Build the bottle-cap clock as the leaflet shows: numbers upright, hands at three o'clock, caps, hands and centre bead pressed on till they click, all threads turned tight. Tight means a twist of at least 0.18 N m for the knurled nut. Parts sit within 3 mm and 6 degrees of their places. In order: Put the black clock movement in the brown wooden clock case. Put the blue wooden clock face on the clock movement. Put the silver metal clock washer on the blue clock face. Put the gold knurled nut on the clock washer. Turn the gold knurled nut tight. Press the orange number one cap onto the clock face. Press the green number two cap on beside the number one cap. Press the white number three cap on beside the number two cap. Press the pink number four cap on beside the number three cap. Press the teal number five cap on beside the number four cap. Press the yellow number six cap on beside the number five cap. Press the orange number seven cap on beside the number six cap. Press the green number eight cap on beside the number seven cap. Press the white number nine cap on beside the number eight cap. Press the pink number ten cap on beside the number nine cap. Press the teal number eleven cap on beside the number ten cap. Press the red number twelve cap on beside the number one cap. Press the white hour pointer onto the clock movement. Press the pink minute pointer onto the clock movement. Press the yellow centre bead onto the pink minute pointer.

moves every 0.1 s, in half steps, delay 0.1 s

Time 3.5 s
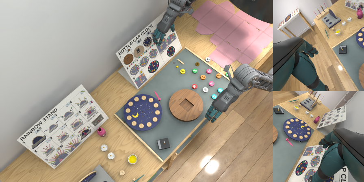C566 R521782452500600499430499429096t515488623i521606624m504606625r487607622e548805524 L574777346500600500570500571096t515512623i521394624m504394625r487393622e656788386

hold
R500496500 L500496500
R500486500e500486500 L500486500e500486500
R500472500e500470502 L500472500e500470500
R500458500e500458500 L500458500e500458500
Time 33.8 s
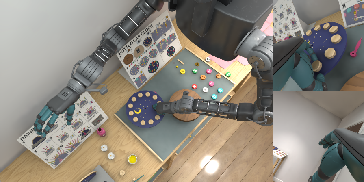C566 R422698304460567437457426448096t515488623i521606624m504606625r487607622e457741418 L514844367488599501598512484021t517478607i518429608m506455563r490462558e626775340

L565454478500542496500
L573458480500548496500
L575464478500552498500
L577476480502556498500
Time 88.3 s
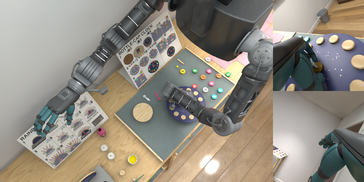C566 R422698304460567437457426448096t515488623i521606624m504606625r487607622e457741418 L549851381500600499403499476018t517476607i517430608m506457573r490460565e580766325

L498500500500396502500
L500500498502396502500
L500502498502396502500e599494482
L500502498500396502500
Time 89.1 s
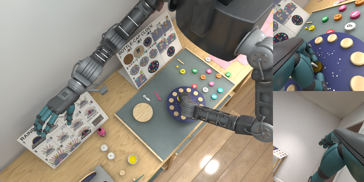C566 R422698304460567437457426448096t515488623i521606624m504606625r487607622e457741418 L548851379501600499528498404017t517476607i517431608m506457574r490460566e624765321

L500500500498394504500
L502498502498400504500
L500498504500408504500e592514611
L502500502498410502500e581514626
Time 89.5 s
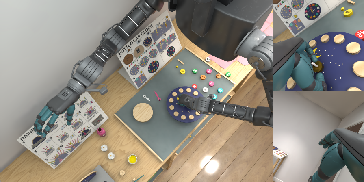C566 R422698304460567437457426448096t515488623i521606624m504606625r487607622e457741418 L548851379501600499580499441017t517476607i517431608m506457574r490460566e639765330

L502502502498410500500e564510631
L498498502498410502500
L498498502496406502500e536500706
L506500504496402500500e511486726
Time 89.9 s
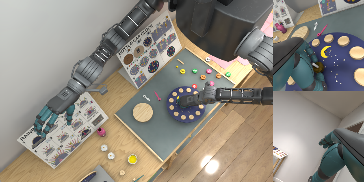C566 R422698304460567437457426448096t515488623i521606624m504606625r487607622e457741418 L549851379500600500600500510017t517476607i517431608m506457574r490460566e655767368

L508500504496414498500e488480685
L504500502496434498500
L500498498496462500500
L498498502498484500500
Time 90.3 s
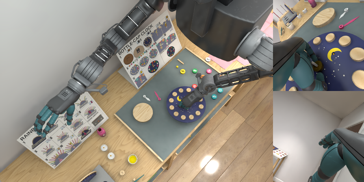C566 R422698304460567437457426448096t515488623i521606624m504606625r487607622e457741418 L551852379501600500583499555017t517476607i517431608m506457574r490460566e653763398

hold
hold
hold
hold
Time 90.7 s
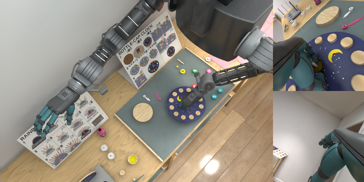C566 R422698304460567437457426448096t515488623i521606624m504606625r487607622e457741418 L551851379501600499583500556017t517476607i517431608m506457574r490460566e652763399

L498500502500504500500t500495500i500505500
L496500502500506500500
L498500500500510500500i500505500
L498500500500516500500t500500499i500501500
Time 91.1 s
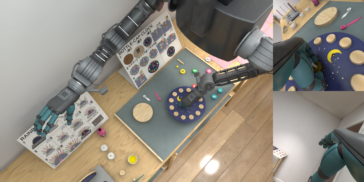C566 R422698304460567437457426448096t515488623i521606624m504606625r487607622e457741418 L550851380501600499584499554012t517473607i517434608m506457574r490460566e652763398

L498500500500530500500t500497498i501505497m500500499r500500499
L498500500500546500500t501492496i502510495m501500497r500500497
L496500498500570502500t501488495i503513493
L496498500502590500500t500490496i502511495m500500497r500500497
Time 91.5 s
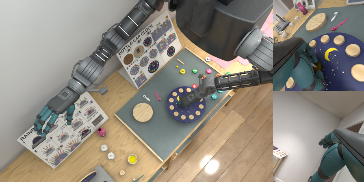C566 R422698304460567437457426448096t515488623i521606624m504606625r487607622e457741418 L550852380501600498595500530010t518472606i518435607m506457572r490460564e655765386

L496500500502598500500t500489496i502512494m500500497r500500497e471504299
L496500500502598500500m500500497e457496342
L498500502502594500500t500486495i503514494m500500497r500500497e447494379
L496498504502592500500m500500497e430494388
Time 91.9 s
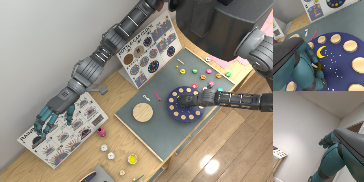C566 R422698304460567437457426448096t515488623i521606624m504606625r487607622e457741418 L549851379500600498589499455010t519471606i518436608m506457568r490459560e647766343

L496500504502596498500i502514493m500500497r500499497
L496500504502602498500e401494407
L496500504502604498500m500499498r500499498
L498500506502606498500
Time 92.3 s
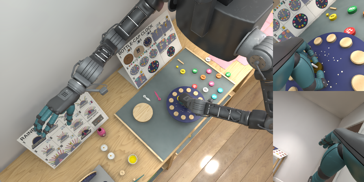C566 R422698304460567437457426448096t515488623i521606624m504606625r487607622e457741418 L548851380499600498539498408010t519471607i518437608m506457565r490458557e629765324

L498500506502606498500
L498500506502608498500m500499498r500498499
L498498504500608498500
L498498504500606498500
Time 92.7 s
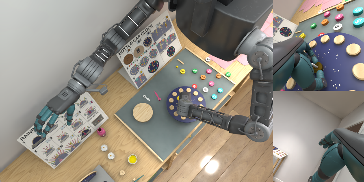C566 R422698304460567437457426448096t515488623i521606624m504606625r487607622e457741418 L548851381499600499464499407010t519471607i518437608m506455563r490457556e607767321

L498498504500606498500
L498498506500606498500
L498498506500606498500e399496520
L498498504498606500500
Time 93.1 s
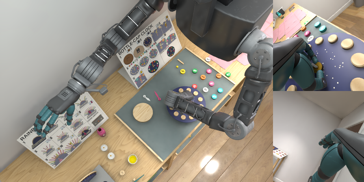C566 R422698304460567437457426448096t515488623i521606624m504606625r487607622e457741418 L549851381499600500410499457010t519471607i518437608m506455562r490456555e587767324

L498498502498606500500e411486523
L498498504498606500500
L498498502498598498500
L498498504498578500500
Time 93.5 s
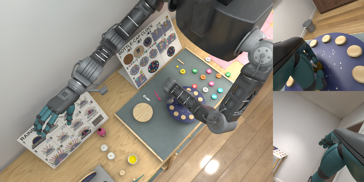C566 R422698304460567437457426448096t515488623i521606624m504606625r487607622e457741418 L549851381499600500404499529010t519471607i518436608m506455562r490456555e572764328

L498498502498552500500t498487493i503514492
L498498502500524500500t498488494i503513493
Lt498490495i503512494
Lt497494497i501508496
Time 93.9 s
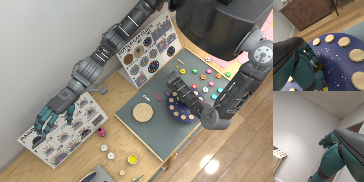C566 R422698304460567437457426448096t515488623i521606624m504606625r487607622e457741418 L549851382500600500413500550010t518471607i519436608m506455562r490456555e568763330

Lt498495497i500507496
hold
Lt499496498i501507497
L500498502500498500500t500498500i501503499
L500498502500494500500t500501500i500499500
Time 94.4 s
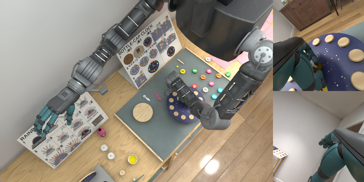C566 R422698304460567437457426448096t515488623i521606624m504606625r487607622e457741418 L549851381499600499413500550010t517471607i518435609m506455562r490456555e568763330

L500500500500490500500t500503501i500497500
L500500500500486500500t500505500i500495500
L500500500500472500500t500506500i500495499m500501505r500502504
L500500500500454500500t499502499i499497499m500501506r500503506
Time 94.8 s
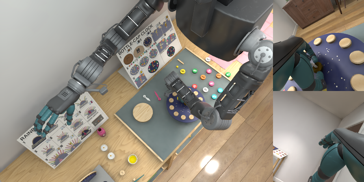C566 R422698304460567437457426448096t515488623i521606624m504606625r487607622e457741418 L549851382500600500409500542017t517475607i518431609m506455562r490456556e570764329

L500500500500430500500i499500499m500500506r500502507
L500500502500410502500t500499500m500500506r500501506
L498502500500398502500m500500505
L498502498500396500500m500501504r500500503
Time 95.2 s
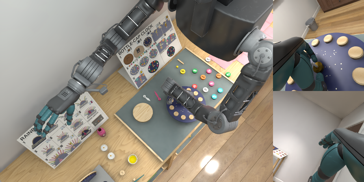C566 R422698304460567437457426448096t515488623i521606624m504606625r487607622e457741418 L548851382499600499400499498018t517476606i517430608m506456570r490459563e577766326

L498500498500396500500
L500500500500396502500m500500501r500500501e589500477
L500500500502396502500
L500500500502396502500
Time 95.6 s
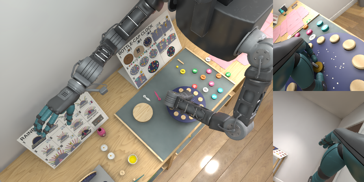C566 R422698304460567437457426448096t515488623i521606624m504606625r487607622e457741418 L548851381500600498436499423017t517476607i517430608m506457574r490459566e599767321

L498502498500396502500
L500502498500396502500
L500500498500396502500
L500500500500396504500
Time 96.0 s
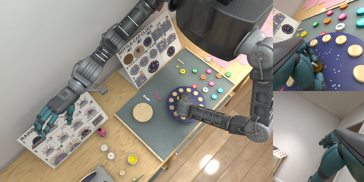C566 R422698304460567437457426448096t515488623i521606624m504606625r487607622e457741418 L548851380501600499507499400018t517476607i517430608m506456574r490459566e620765321

L500500502498396504500
L502500502498396502500
L500498502500402502500
L500498502500408504500
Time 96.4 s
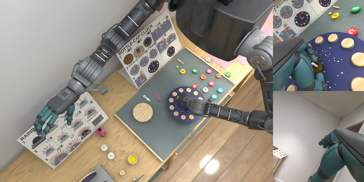C566 R422698304460567437457426448096t515488623i521606624m504606625r487607622e457741418 L548851379501600499573498432018t517476607i517430608m506456574r490459566e640765332

L502500502498410502500e577512628
L504502504498410502500e562508641
L500498502496408502500
L498498502496404502500
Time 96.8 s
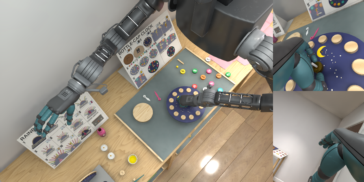C566 R422698304460567437457426448096t515488623i521606624m504606625r487607622e457741418 L549852379501600500599500490018t517476607i517430608m506456574r490459566e654767361

L504502504498406498500e502484716
L508502504498422498500e481480665
L502498498496442498500e475480620
L500498500496468498500
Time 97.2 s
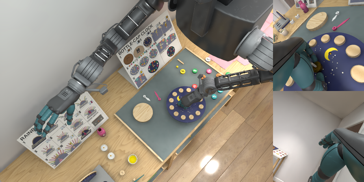C566 R422698304460567437457426448096t515488623i521606624m504606625r487607622e457741418 L550852380501600501590499544018t517476607i517430608m506456574r490459566e654765390

hold
hold
hold
hold
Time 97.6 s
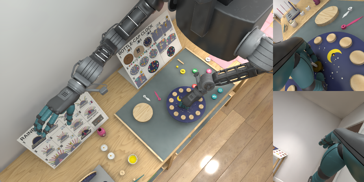C566 R422698304460567437457426448096t515488623i521606624m504606625r487607622e457741418 L551852380502600499583499556018t517476607i517430608m506456574r490459566e652763399

Lt500499500i500501500
L500500500500502502500t501495500i501505500
L498500500500506502500t500495500
L498500498500510500500i500505500
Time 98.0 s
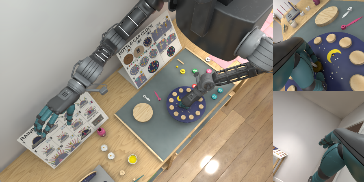C566 R422698304460567437457426448096t515488623i521606624m504606625r487607622e457741418 L550852380501600499583500555014t518473607i517433608m506456574r490459566e652763398

L498498498500516500500i500499500
L498500500500530500500t500498498i501505498r500500499
L498500500500546500500t501492496i502510495m500500497r500500497
L496500498500570500500t501488494i502514493
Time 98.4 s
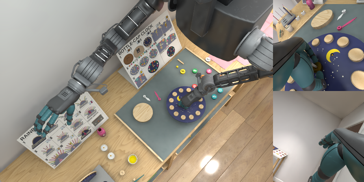C566 R422698304460567437457426448096t515488623i521606624m504606625r487607622e457741418 L550852380501600499590500544011t517472607i518434608m506456574r490459566e654765391

L496498500500590500500i502512494m500500497r500500497
L498500498500598500500t501486494i503514494m500500497r500500497e473502303
L498500500502596500500m500500497e457496342
L496500502502594498500m500500497r500500497e445496377
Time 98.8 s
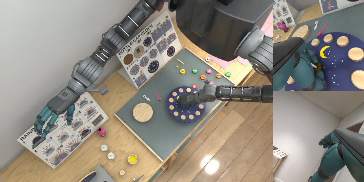C566 R422698304460567437457426448096t515488623i521606624m504606625r487607622e457741418 L549852379500600497598499479011t519472606i518436608m506456569r490459561e650767348

L496500502502594498500m500500497e429494386
L496500504504596500500m500500497r500499497
L498500504504600498500e402494405
L498500504502604498500m500500497r500499498
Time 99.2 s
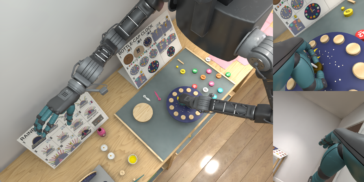C566 R422698304460567437457426448096t515488623i521606624m504606625r487607622e457741418 L548851380499600498569499428011t519472607i519436608m506456566r490459559e639765331

L496500506502608498500
L498500504502608498500m500499498r500499499
L498500506500606498500
L498500506500606498500
